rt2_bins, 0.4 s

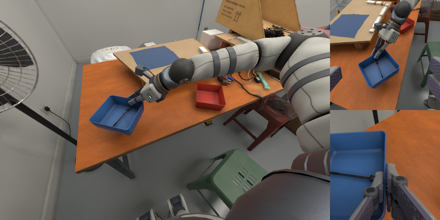R 442 -37 107, 43 63 -64, 78 -62 -9, 2. L 295 142 344, 35 -75 -56, -93 -33 -15, 120. Camera 110 -31 422, 59 -26 -77, -40 -92 0

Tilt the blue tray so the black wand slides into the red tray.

0 127 101 135 117 129 128 255 128 128 128 128 128 128 0
